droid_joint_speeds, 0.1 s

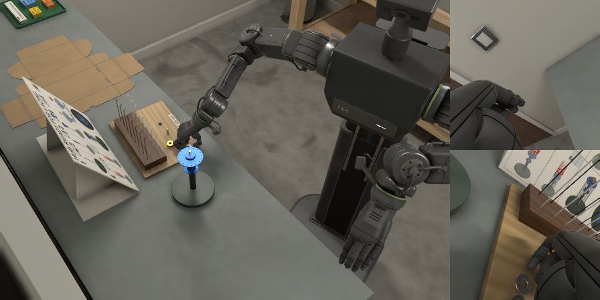R joints -46 56 24 120 22 -60 65, 337 -488 9, 1 0 -100, 75 -66 0, 20, tips 13 16 90, 14 62 91, 5 37 62, -8 34 56, -18 33 50. L joints 129 43 -113 106 85 -68 64, 546 159 347, 0 0 -100, -100 0 0, 81, tips 13 10 103, 18 -89 104, 3 -90 105, -11 -90 102, -24 -88 86. Torso joints 784. Base. Camera 1061 202 1155, -52 -39 -76, -60 80 0

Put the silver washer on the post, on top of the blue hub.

[-0.01, -0.01, 0.01, 0.01, 0.00, 0.00, 0.00, 0.82, 0.000, 0.020, 0.000, 0.010, -0.020, 0.000, 0.000, 0.000, 0.000, 0.000, 0.000, 0.000, 0.000, 0.000, 0.000, 0.01, 0.01, 0.00, 0.01, 0.00, 0.00, 0.00, 0.00, 0.000, 0.000, 0.000, 0.000, 0.000, 0.000, 0.000, 0.000, 0.000, 0.000, 0.000, 0.000, 0.000, 0.000, 0.000, 0.000, 0.000, 0.000, 0.00]
